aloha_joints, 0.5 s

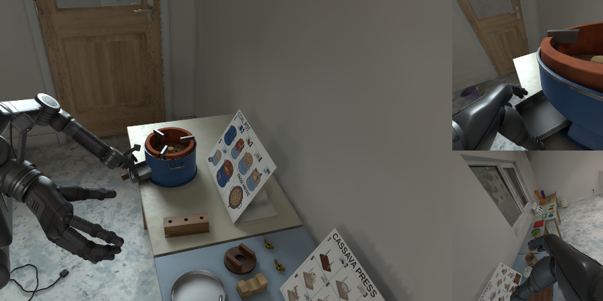R joints 43 121 6 134 77 -93 147, 298 -446 677, 88 -9 -46, -11 -99 -2, 96, tips 15 -12 123, 21 106 124, 4 106 125, -13 107 122, -28 104 102. L joints 51 53 -92 83 18 -70 155, 486 438 37, 42 0 -91, -8 -100 -4, 96, tips 15 12 123, 23 -106 124, 6 -106 125, -10 -41 66, -21 -39 60. Torso joints 375. Base. Camera 267 -957 1194, 34 72 -60, 92 -39 5
[0.898, 0.919, -1.609, 1.451, 0.322, -1.219, 2.707, 1.00, 0.015, 0.012, 0.123, 0.023, -0.106, 0.124, 0.006, -0.106, 0.125, -0.010, -0.041, 0.066, -0.021, -0.039, 0.060, 0.757, 2.114, 0.101, 2.332, 1.344, -1.630, 2.574, 1.00, 0.015, -0.012, 0.123, 0.021, 0.106, 0.124, 0.004, 0.106, 0.125, -0.013, 0.107, 0.122, -0.028, 0.104, 0.102, 0.375, 0.000, 0.000, 0.000]

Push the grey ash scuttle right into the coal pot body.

[0.852, 1.048, -1.661, 1.656, 0.254, -1.269, 2.822, 1.00, 0.015, 0.013, 0.123, 0.023, -0.105, 0.124, 0.006, -0.107, 0.125, -0.010, -0.041, 0.066, -0.022, -0.040, 0.059, 0.756, 2.116, 0.104, 2.329, 1.347, -1.630, 2.572, 1.00, 0.015, -0.012, 0.123, 0.021, 0.106, 0.124, 0.004, 0.106, 0.125, -0.013, 0.107, 0.122, -0.028, 0.104, 0.102, 0.374, 0.000, 0.000, 0.000]
